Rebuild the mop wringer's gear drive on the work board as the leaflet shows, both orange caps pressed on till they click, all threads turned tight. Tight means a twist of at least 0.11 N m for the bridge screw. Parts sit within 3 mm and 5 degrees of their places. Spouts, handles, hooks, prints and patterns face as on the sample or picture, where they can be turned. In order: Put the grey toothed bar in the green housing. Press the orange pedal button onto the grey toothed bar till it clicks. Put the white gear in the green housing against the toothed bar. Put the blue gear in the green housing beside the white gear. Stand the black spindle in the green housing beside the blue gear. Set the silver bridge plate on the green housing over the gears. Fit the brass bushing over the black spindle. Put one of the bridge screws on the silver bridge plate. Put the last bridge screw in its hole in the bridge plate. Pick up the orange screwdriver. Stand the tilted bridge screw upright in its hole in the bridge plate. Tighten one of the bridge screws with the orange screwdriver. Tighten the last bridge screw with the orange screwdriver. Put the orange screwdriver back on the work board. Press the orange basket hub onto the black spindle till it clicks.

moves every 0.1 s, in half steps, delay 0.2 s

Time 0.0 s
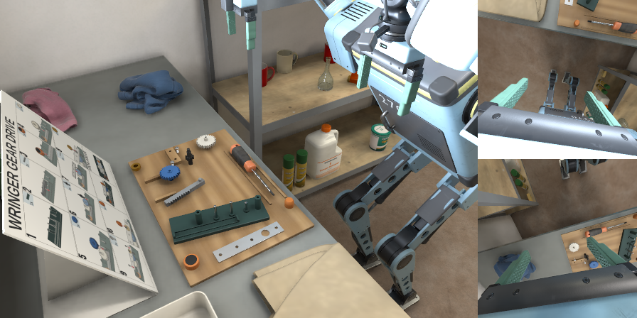C539 R497599495501600501542500409110e538555560 L568599415499600499458500591110e603569350

hold
B503502505
B509507517
B518513534
B526520549
B532525560
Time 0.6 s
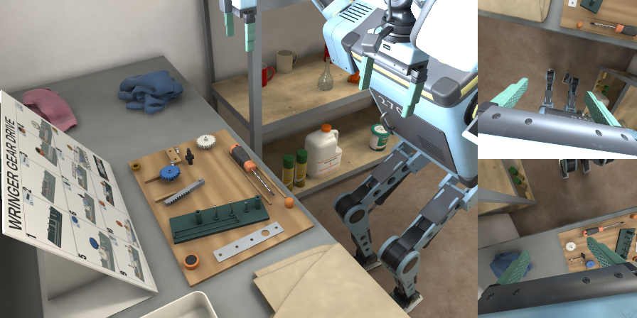C539 R496599489500600500545500410110e535555557 L569599411499600499455501589110e605569348

B535528567
B536529569
B534527566
B530523558
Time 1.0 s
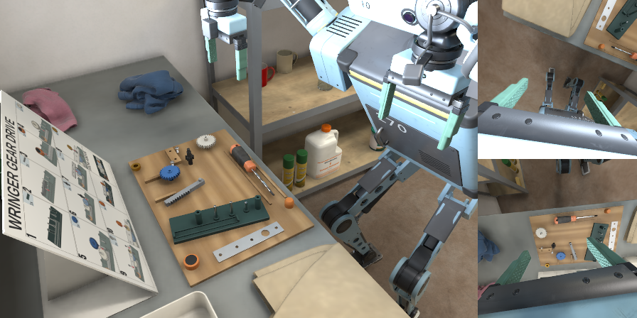C539 R488600447501600501560500420110e516555524 L574599383499600499440500580110e620569331

B523518545
B515512530
B507505513
hold
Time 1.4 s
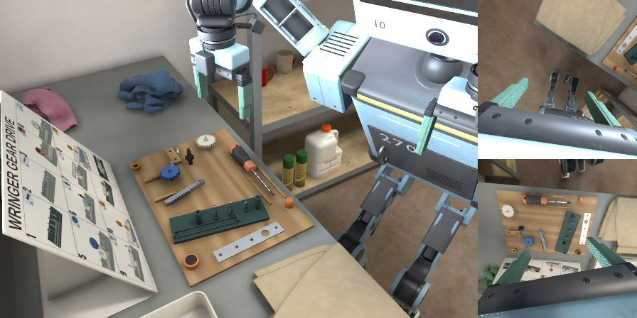C539 R488600410500600501572501431110e503554488 L583600361499600499428500569110e639569316

hold
hold
hold
hold
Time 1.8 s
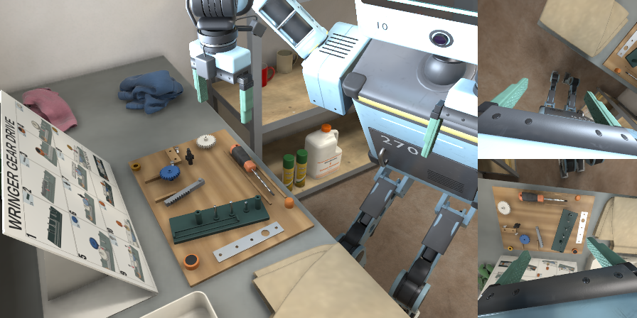C539 R489599408500600501573500431110e501554483 L584599360500600499427500568110e641569314

hold
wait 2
R499500501
R496498507500502500500
R491494514499504501500
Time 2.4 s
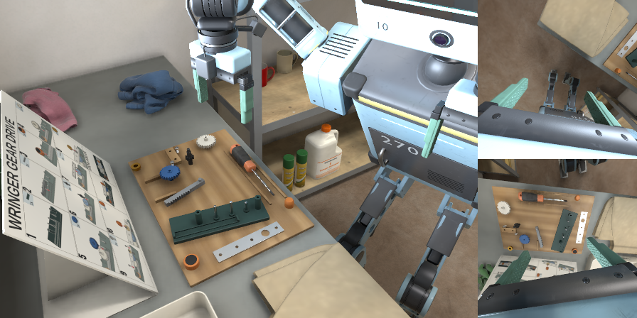C539 R489599408500600501573500432110e501555483 L584599360500600499427500568110e641569314

R488492519499506501500
R488492525499506501500e508498523
R485490531497506503500e510498529
R482490536498508504500e509502533
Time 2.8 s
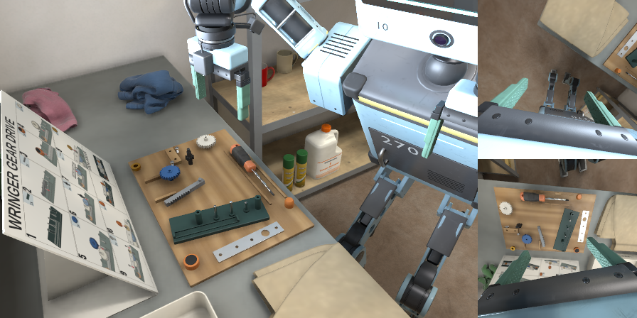C539 R487598410500600500571500430110e501555486 L584599360499600499427500568110e641569314

R479490542498510504500e509504536
R479490545497512503500e510506540
R479490550496512501500e511508544
R478492556496512501500e510512548
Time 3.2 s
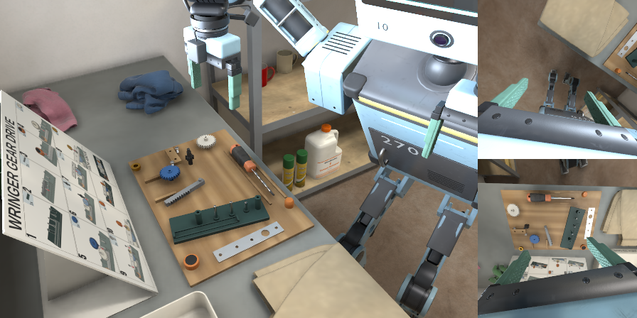C539 R483596418497600499567501425110e504555493 L584599360499600499427500568110e641569314

R480492560496512501500e511516550
R481496562496512498500e511520550
R481500562496512498500e510524551
R482504563494514500500e510528554
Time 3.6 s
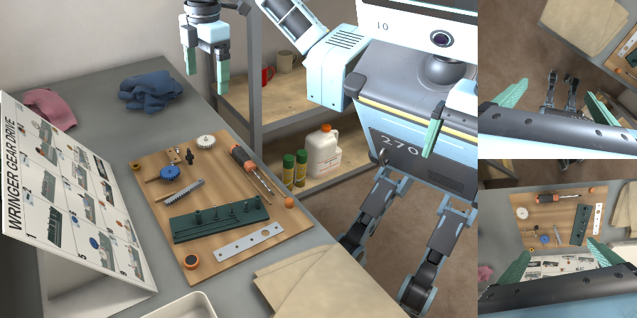C539 R479594430496600495559499420110e506558503 L584599360499600499427500568110e641569314

R485508563493512498500e510534554
R488514560493510496500e508540550
R490518556495510494500e506544547
R493522554493508493500e504548545
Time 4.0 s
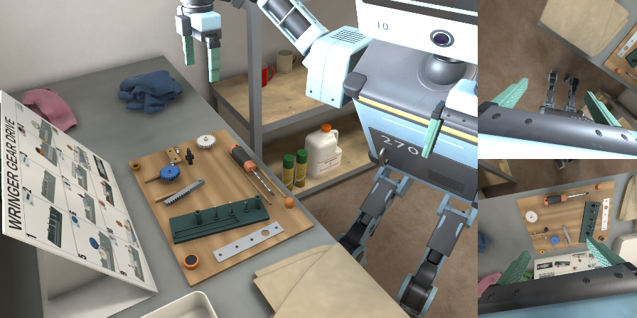C539 R475595443496600491552494415110e508564515 L584599360499600499427500568110e641569314

R494526547492506494500e503550541
R497532541492504494500e499556537
R500534533492502491500e495558530
R502536523492500491500e491558522
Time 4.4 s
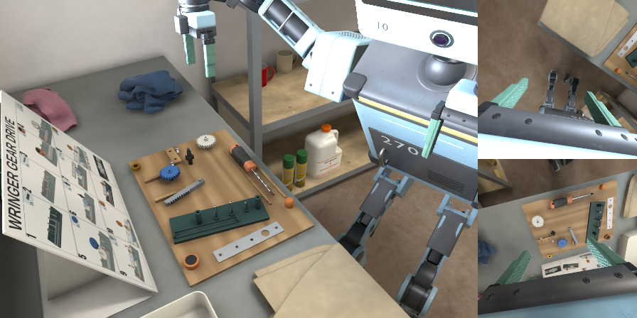C539 R473600455500599485546487412110e509575525 L584599360499600499427500568110e641569314

R504538513493496490500e487558515
R506538503493494490500e483560508
R506538495492492491500e480556499
R508536485493490493500e476554492
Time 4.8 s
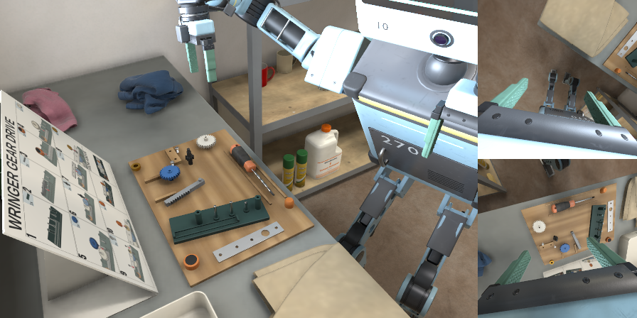C539 R474607460507597479545478413110e507588530 L584599360499600499427500568110e641569314

R509532478493488493500e471552484
R511528468493486493500e467550476
R514524462495484491500e466544472
R515520458496482493500
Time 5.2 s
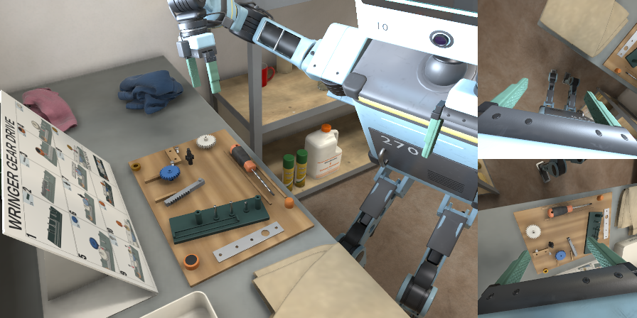C539 R475615457514595474549470418110e502600529 L584599360499600499427500568110e641569314

R516516452497480497500e466534461
R519510450499480499500e465524456 Le503496500
R520504451500480500500e466514455
R523500448501478501500e468508451 Le501500501
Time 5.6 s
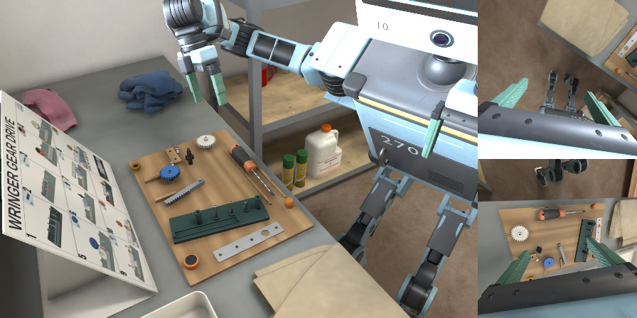C539 R478619448522594473558465427110e495609522 L584599360500600499427500568110e641568314

R523498448503480503500e469500450
R523494454503480506500e472492452
R523490457504480507500e476486454
R524488461505482509500e477482453
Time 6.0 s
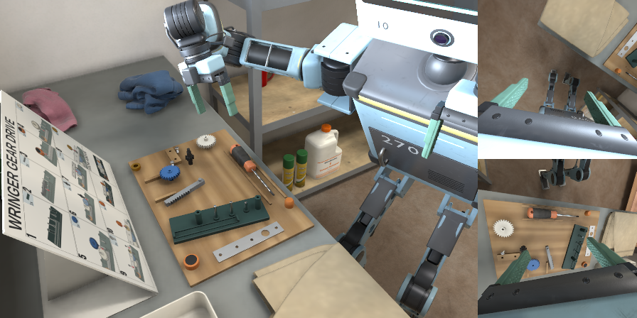C539 R483620437525594478569466436110e488611511 L584599360500600499427500568110e642568314

R522488462505484509500e480478456
R521488467507484510500e486474459 Le500500500
R519486471507486513500e490470460
R519486474507488513500e493468466
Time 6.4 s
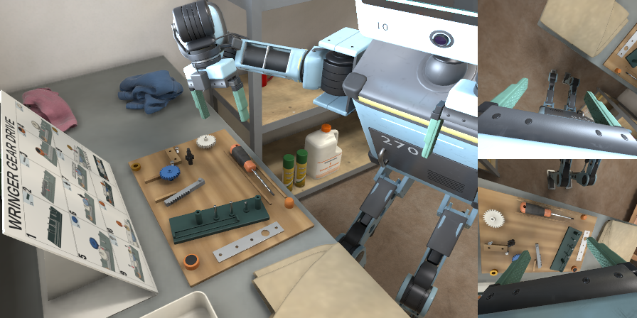C539 R488618429522596485579473445110e483607501 L584599360500600499427500568110e642568314

R518484478508488512500e494468467
R515486481507490510500e497468470
R513488482505492511500e498472472
R513488485505492511500e499474476
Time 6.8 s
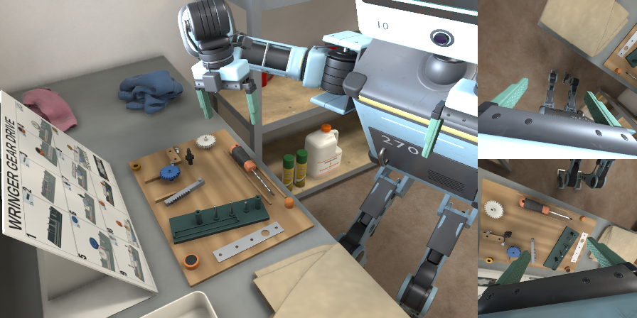C539 R492614423514599492586484452110e481600493 L584599360500600499427500568110e642568314

R512488489507492510500e501474477
R509490492505494509500e502476482
R507490493504496507500e502480484
R506492495504498507500e502482487
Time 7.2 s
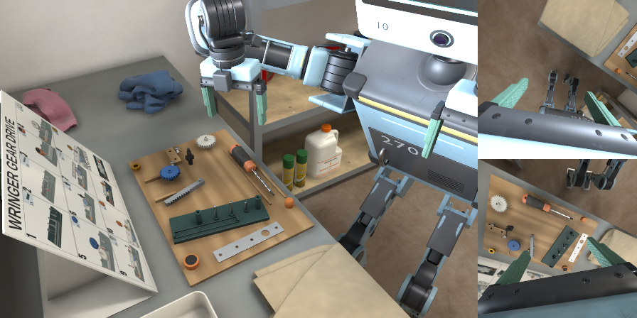C539 R495612420507600497590493457110e481594488 L584599360500600499427500568110e642568314

R504494496503498506500e503484492
R504496496501498504500e502490493
Re502494496
hold
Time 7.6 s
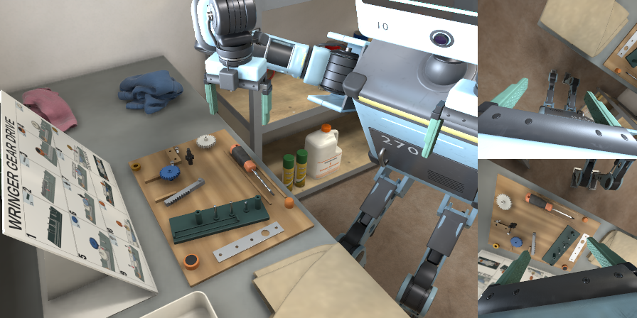C539 R496610418501600500591499459110e481590485 L584599360500600499427500568110e642568314

hold
hold
hold
B500498498
B502493494
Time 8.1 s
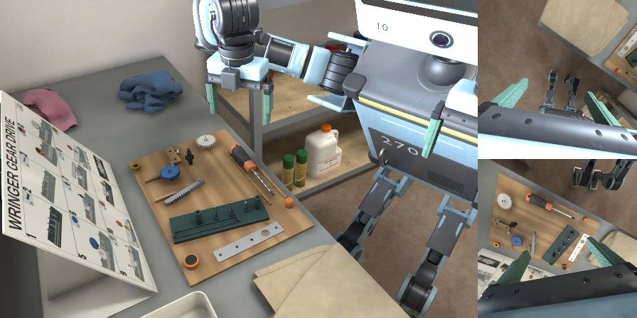C539 R496610418500600501591500459110e482590485 L584599360499600499427500568110e642568314

B504486488
B506479483
B508474479
B509470475
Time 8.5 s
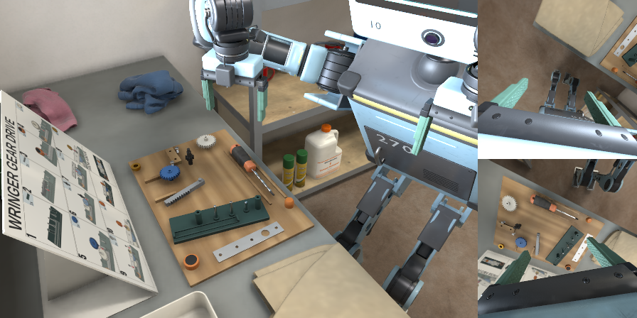C539 R492610423500600501590500457110e480590489 L579599363499600499429500570110e637568315

B510467473
B510465471
B510465471
B510466471
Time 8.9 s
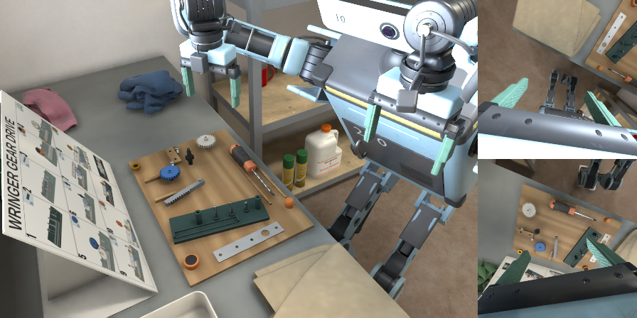C539 R481610437500600501587500451110e472590505 L563599371499600499433500575110e616568320

B509468473
B508472476
B507476480
B506482485
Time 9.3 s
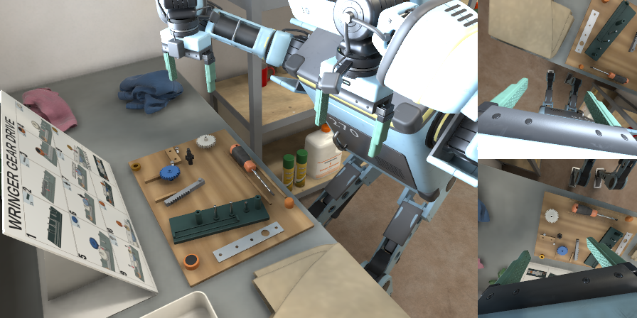C539 R465610458501600500582500443110e464590525 L541599385499600499441500581110e592568329

B504488490
hold
hold
hold
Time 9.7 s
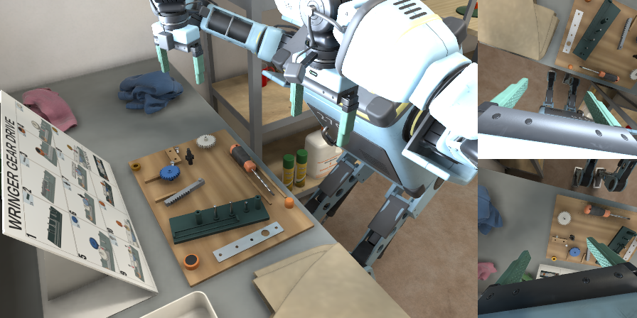C539 R459610468501600500580500440110e460590536 L532599392500600499444501583110e579568334

hold
hold
hold
hold
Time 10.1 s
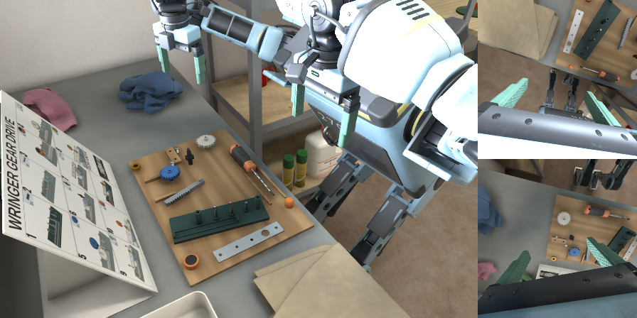C539 R460610468501600500580500440110e460590536 L533599392499600499444500583110e579568334

hold
E500507
E500517
E500521
hold
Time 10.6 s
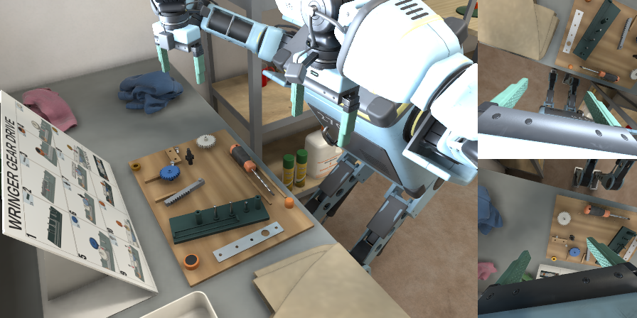C539 R460610468501600500580500440110e460590536 L532599392499600499444500583110e579568334

hold
hold
hold
hold
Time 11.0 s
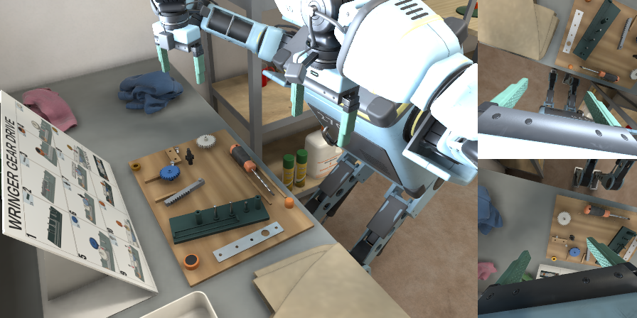C539 R460610468501600500580500440110e460590536 L532599392499600499444500583110e579568334

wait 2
R502514487500474500460 L510506482500518500460
R503528471500446500460 L520512463500540500460
R505540457500424500460e489504473 L527516446500556500460
R506544451500412500460e490500469 L531520439500564500460
R506548451500406500460e486510464 L535520437500568500471
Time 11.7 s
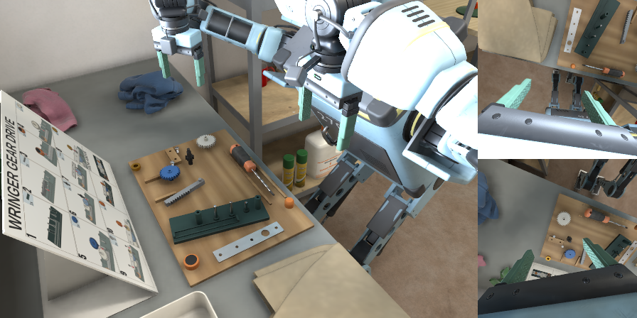C539 R460613465501600500590500457089e459591534 L534601388499600499456500590092e581572331

R506550448500404500465e484516460 L536520435498568499500
R506548448500404500500e489504463 L534520436498568499500e557540473
R507548450500404500500e490506462 L534522436500570500500e567532480
R506548451500404500500e486516459 L536520435500570500500e571530485
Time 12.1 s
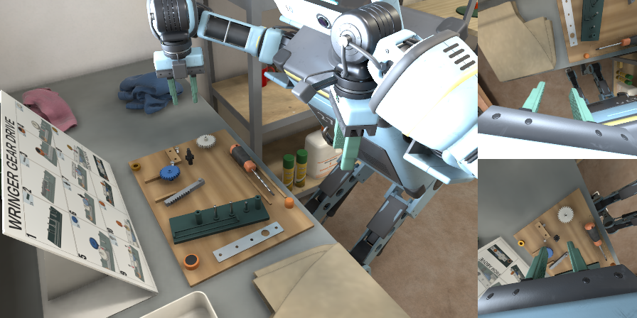C539 R461623454501600501597499523031e456593527 L542605375499600499504501600048e590583323

R506550451498406499500e486526457 L535520437498570499500e571528488
R506550448498406499500e487526455 L534520436498570499500e566530491
R506548448500404500500e489526452 L533520440500568500500e565528496
R506548448500404500500e492528451 L525516452500554500500e549520499
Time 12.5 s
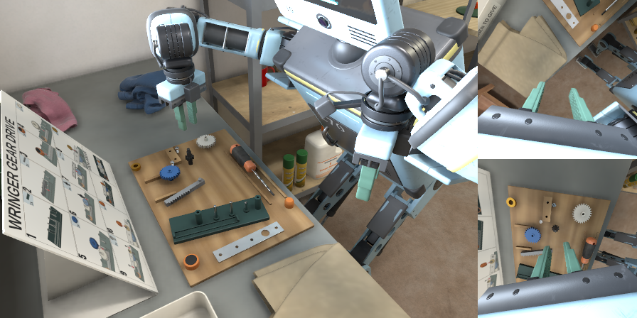C539 R463634444501600501559499581025e454596518 L549609361499600499553501585048e604590320

R506548448500404500500e492528454 L517510468500536500500e535508502
R505550450500404500500e495530453 L507504486500518500500
R505550453500406500500e497526457
R505548457498420499500 L500500500
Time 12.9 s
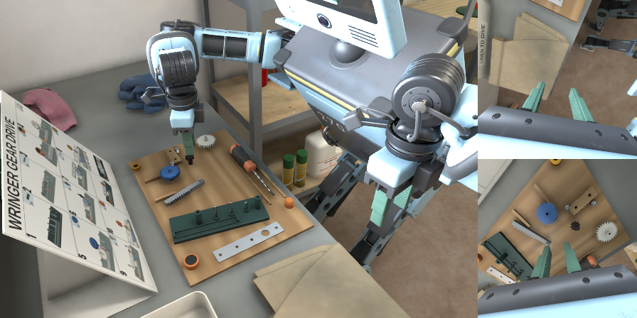C539 R464644432501600501492499600025e452602507 L554613350499600500582501558048e615594319

R504546469498438499500 L500500500
R502538482499464502500
R499526494
R500512500
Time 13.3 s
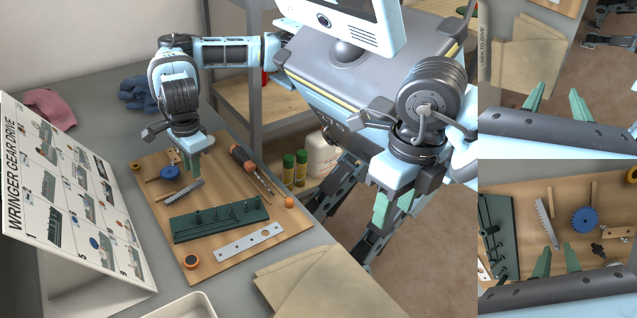C539 R466655424501600501437500578025e451608498 L555613350499600500583501556048e616594319

hold
hold
R500500500
hold
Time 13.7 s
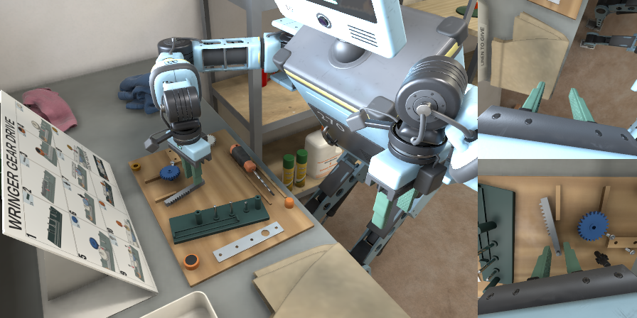C539 R465658423500600501433499574025e451609498 L555613350499600500583501556048e616594319

hold
R503512499
R504524498
R503528499
R500522500
R500512500
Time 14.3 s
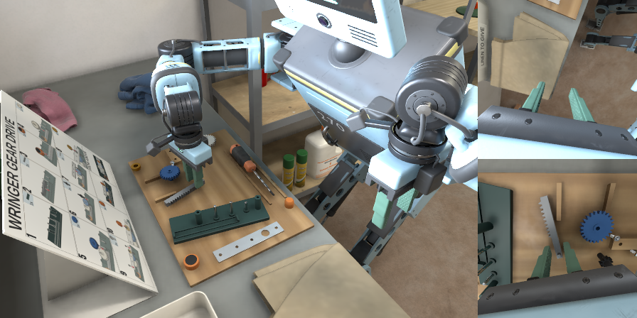C539 R466661423500600501433499574025e451611498 L555613350499600500583501556048e616594319

R500504500
hold
R500500500500498500494
hold
R500500500500500500494
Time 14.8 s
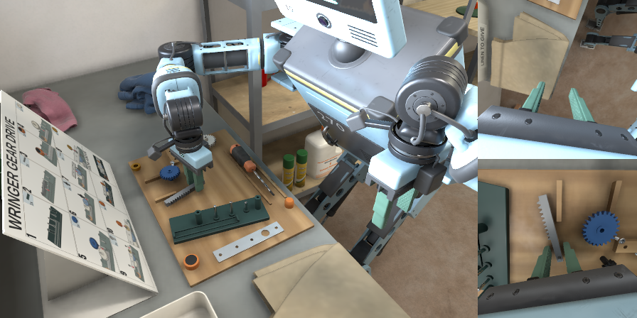C539 R466664423500600501433499574025e451612498 L555613350499600500583501556048e616594319

hold
R500500500500500500496
hold
hold
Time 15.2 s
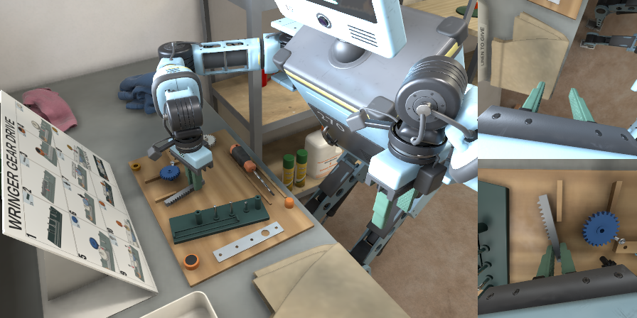C539 R466664423500600501433499574013e451612498 L555613350499600500583501556048e616594319

hold
R500500500500500500497
R500500500500500500497
R500500500500500500497
R500500500500500500497
R500500500500500500497
R501490496500504500497
R502474487500510500497
R502468479498532499497e503476478
R500474476498568499497
